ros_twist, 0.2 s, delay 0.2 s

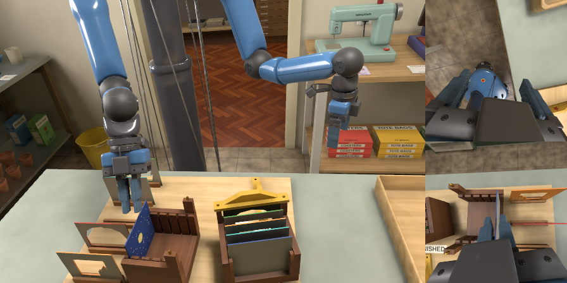R 650 -158 183, 52 -9 -85, -18 -98 0, 14. L 469 432 122, 0 0 -100, 71 -71 0, 94. Base. Camera 1178 -28 675, -82 10 -57, 19 98 -11

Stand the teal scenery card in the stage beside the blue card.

right_twist: {linear: {x: -0.088, y: -0.006, z: 0.001}, angular: {x: 0.02, y: 0.04, z: 0.69}}
right_gripper: {position: 0.014}
left_twist: {linear: {x: 0.000, y: 0.000, z: 0.000}, angular: {x: 0.00, y: 0.00, z: 0.00}}
left_gripper: {position: 0.094}
cmd_vel: {linear: {x: 0.000, y: 0.000}, angular: {z: 0.00}}
